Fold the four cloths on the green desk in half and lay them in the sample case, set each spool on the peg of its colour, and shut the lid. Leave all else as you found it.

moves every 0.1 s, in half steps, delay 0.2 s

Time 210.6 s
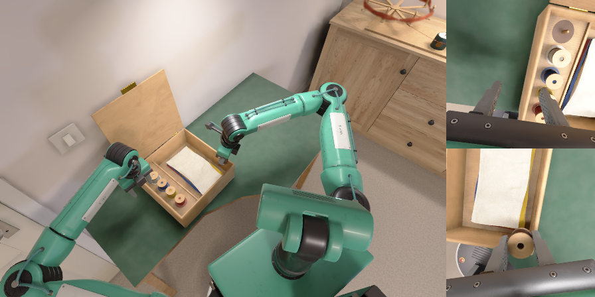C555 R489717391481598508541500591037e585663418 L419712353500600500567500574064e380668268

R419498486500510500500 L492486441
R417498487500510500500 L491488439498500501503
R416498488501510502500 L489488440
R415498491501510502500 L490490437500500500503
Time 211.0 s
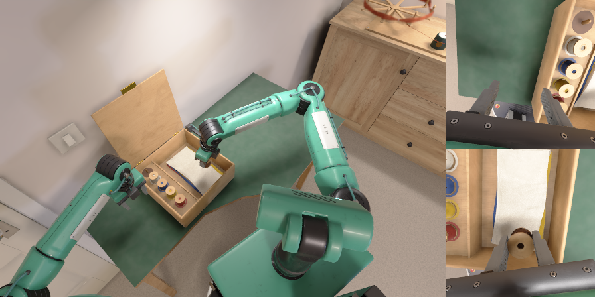C555 R471718388483598510549500587037e565662417 L417709340500600501567500574070e378667255

R419498493501510502500 L489490436
R422498494501510502500e424498475 L489490436500500500504
R426498496501510502500e428500473 L489492436
R427496498501510502500e431502471 L488494434
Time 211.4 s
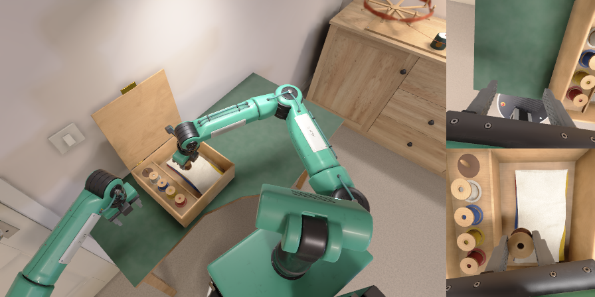C555 R452718386483598511555500583037e547662412 L414707326500600501567500574077e378668240

R432498499498508501500e435504471 L490494437
R437498503500508500500 L492496443498500501503
R441500505501506502500 L493498459
R444502506501506502500 L497498473
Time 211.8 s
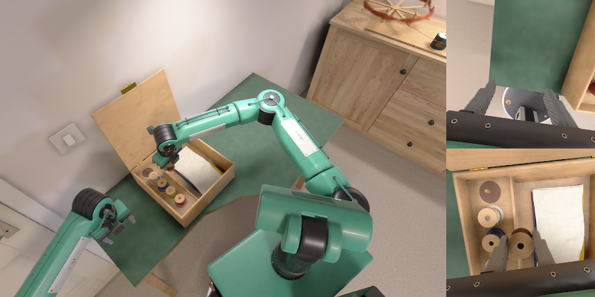C555 R435717386484598512561500579037e532662405 L411706312500600501567499574080e381670225

R447502506 L500498488
R449502507501504502500
R455502508501504502500
R462502508501504502500
